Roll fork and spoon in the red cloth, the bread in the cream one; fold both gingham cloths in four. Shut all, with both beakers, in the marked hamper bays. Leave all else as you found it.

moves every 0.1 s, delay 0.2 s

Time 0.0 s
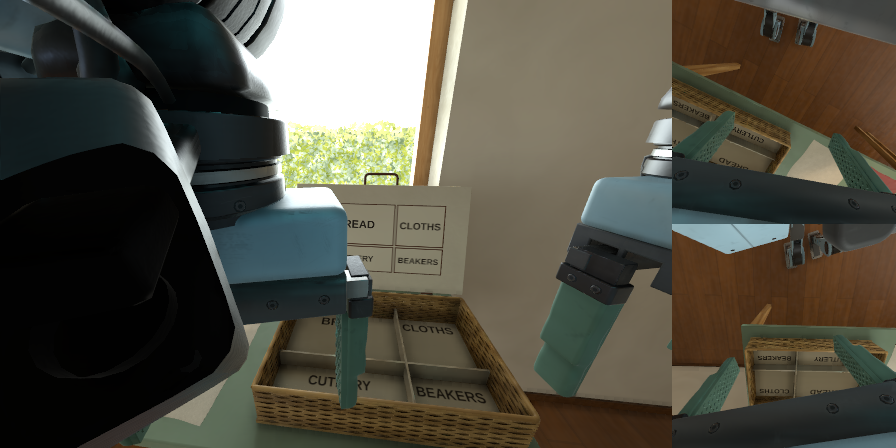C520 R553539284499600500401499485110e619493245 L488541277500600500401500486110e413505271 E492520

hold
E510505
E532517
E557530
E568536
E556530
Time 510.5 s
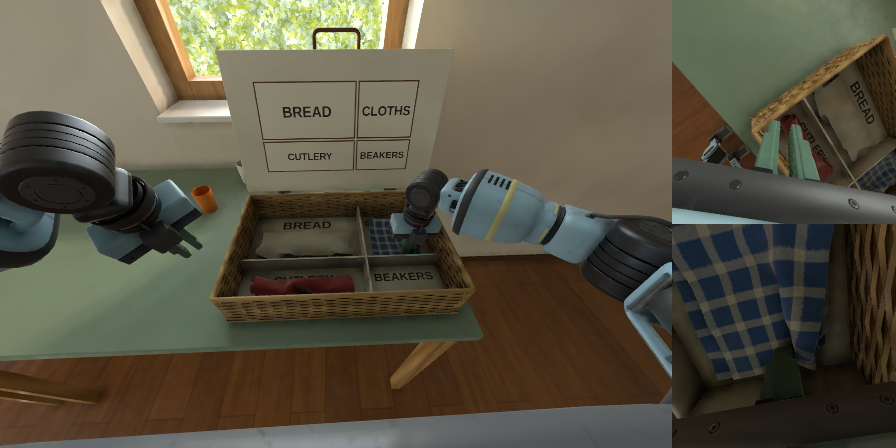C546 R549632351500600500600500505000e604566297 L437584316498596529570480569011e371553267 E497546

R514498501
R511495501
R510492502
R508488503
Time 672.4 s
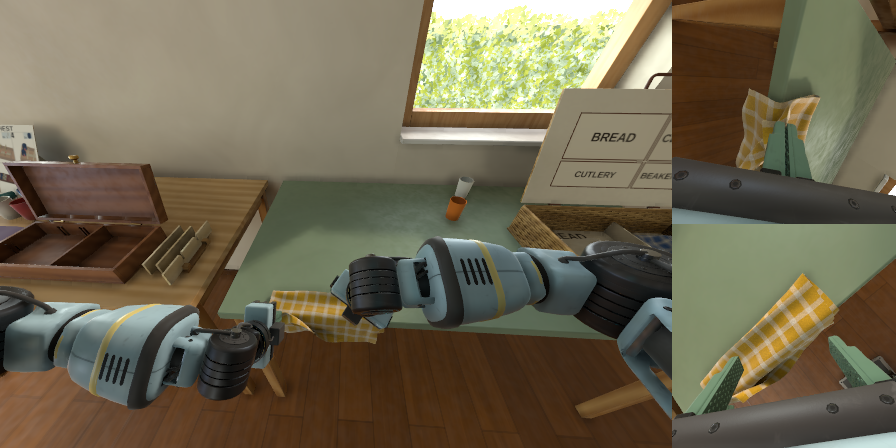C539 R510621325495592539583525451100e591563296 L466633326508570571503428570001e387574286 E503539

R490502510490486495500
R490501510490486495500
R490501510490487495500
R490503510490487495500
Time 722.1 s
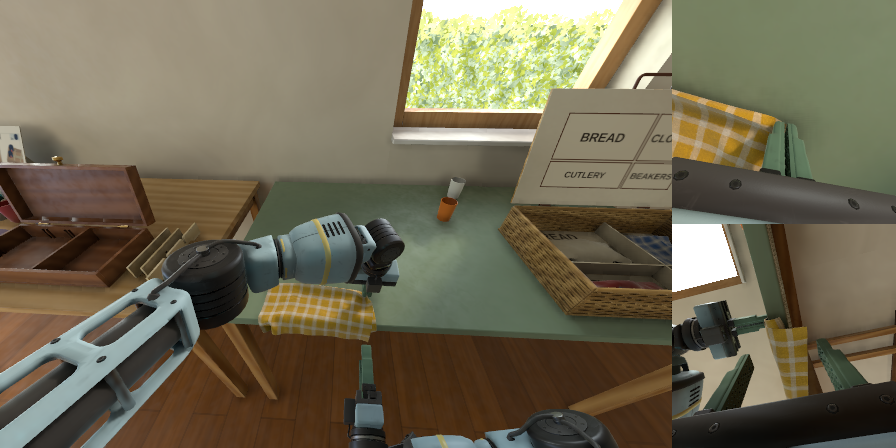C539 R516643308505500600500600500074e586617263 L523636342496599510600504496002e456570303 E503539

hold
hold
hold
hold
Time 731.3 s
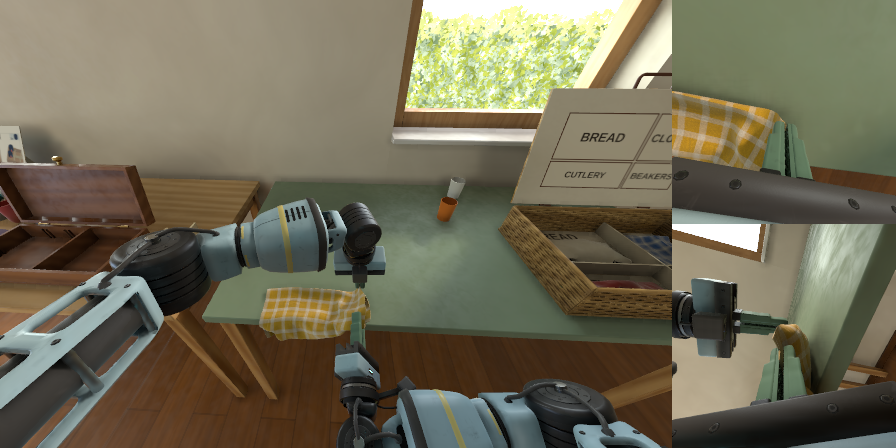C539 R512624322504500600546589498002e586611271 L517624342511599511599490494002e441567306 E503539

R489492500500500485500e491503500 L487491501499500497500
R489491501500500485500e491504499 L487492501499500497500
R488491501499500484500e490502501 L487492501499501497500
R487492501499500484500e489503501 L486493501499501497500
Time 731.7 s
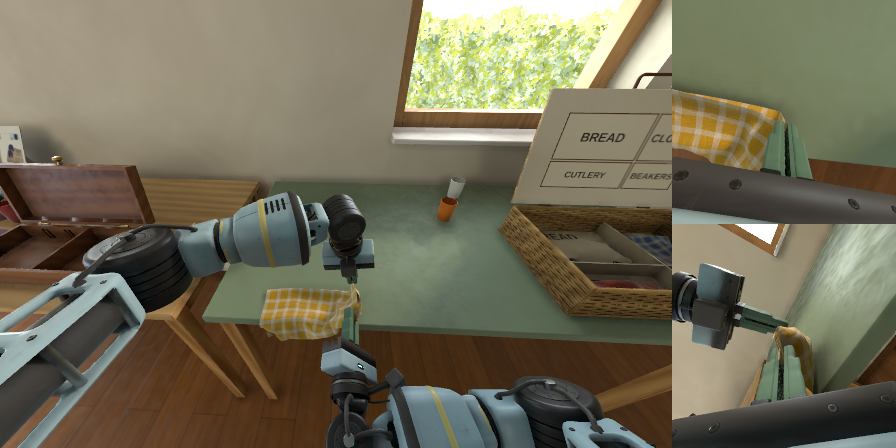C539 R508620322505500600566575497002e583611272 L512620342515598510599486495002e433566306 E503539

R487492501499500485500e489504499 L486494501499500498500
R486493501499499485500e487502501 L485495501498500498500
R485494501499500484500 L486494501499500498500
R485494501500500485500e486500503 L486495501499500497500
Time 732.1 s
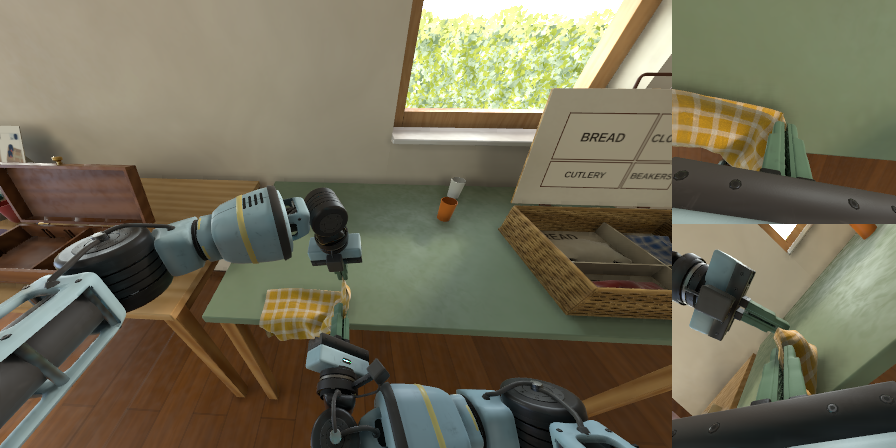C539 R502617323505500600581558496002e578613272 L506617343519598508598482494002e426565305 E503539

R488495501500500487500e489502499 L488496501
R492496500499500490500e492503498 L491497501499500499500
R496498500e496502499 L496498500
hold
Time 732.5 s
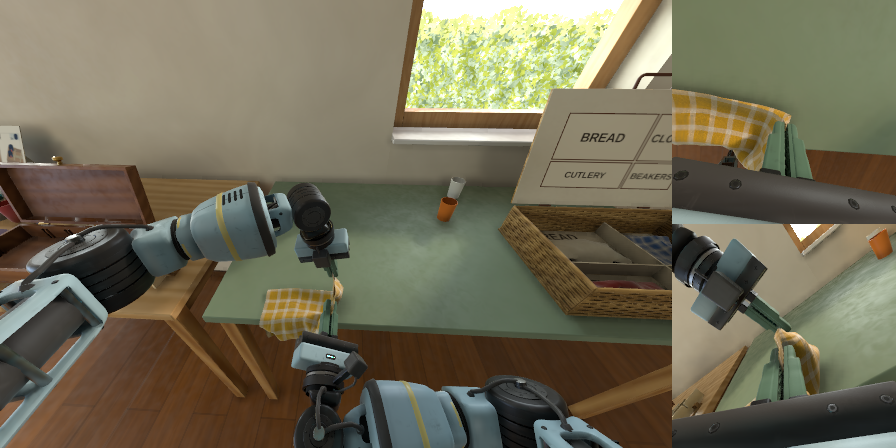C539 R497615323505500600591542496002e572613273 L500615343522597507597478494002e420565304 E503539

R500500500
hold
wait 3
B500505500
B500513500
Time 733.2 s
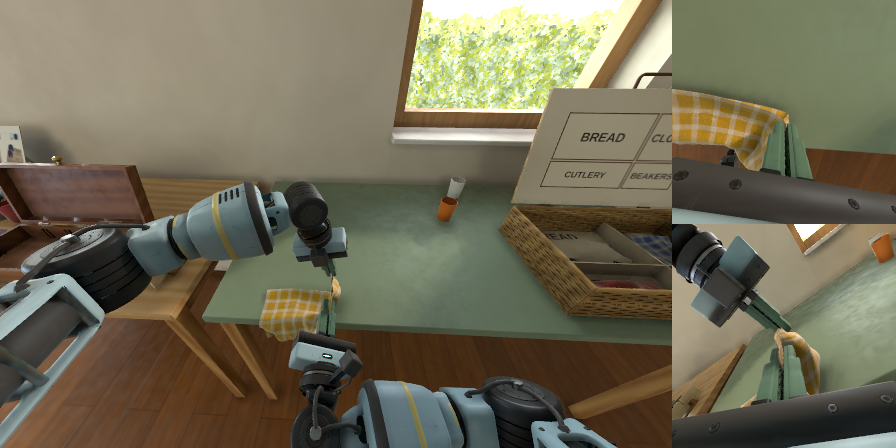C539 R496614323505500600593538496002e571613273 L499614343522597506597478494002e418565304 E503539

R498500500500500499500 B500521500
L497500501500500499500 B500527500
B500529500
B500526500
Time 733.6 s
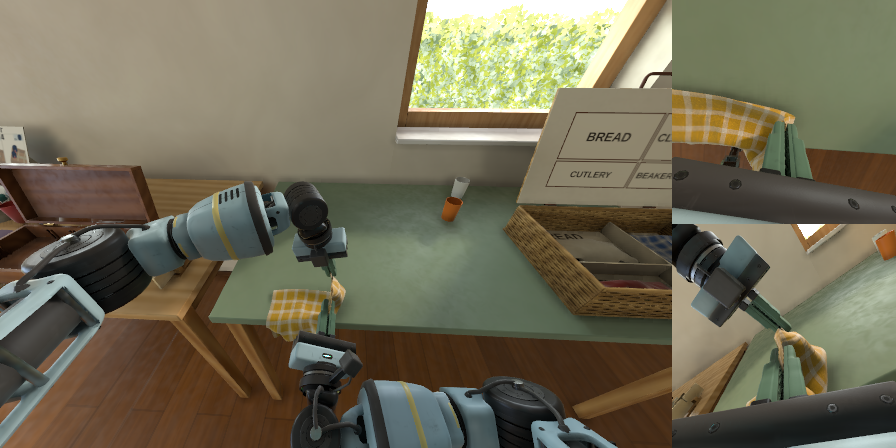C539 R495614323504500600593537496002e572613273 L499614343522597507597478494002e420565304 E503539

B500521500
B500513500
hold
hold
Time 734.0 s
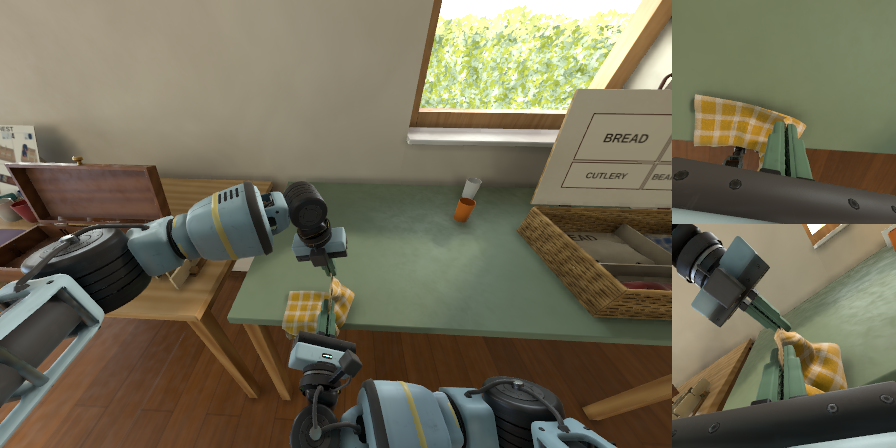C539 R496614323505500600593537496002e572613273 L499614343523597506597478494002e419565304 E503539

hold
hold
hold
hold
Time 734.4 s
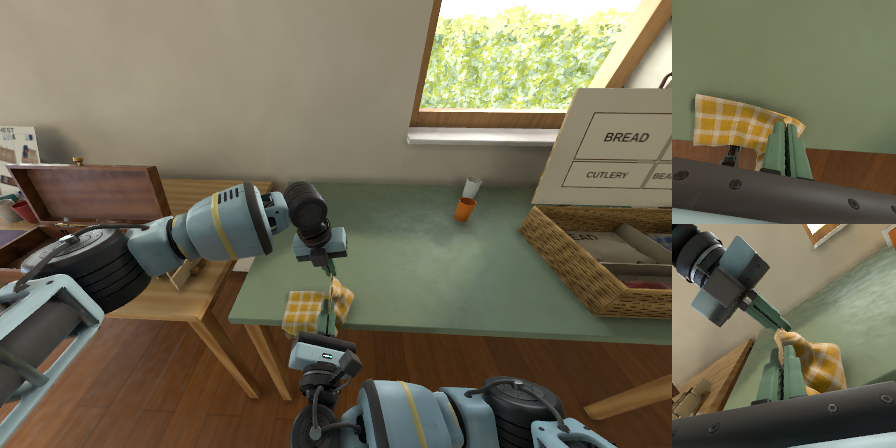C539 R495614323505500600593537496002e570613273 L499614343523597506597478494002e418565304 E503539

hold
R499500500500500496500 L498500500500500499500
R498501500500500492500 L495501500500500498500
R496502500499500488500 L492502500499500497500
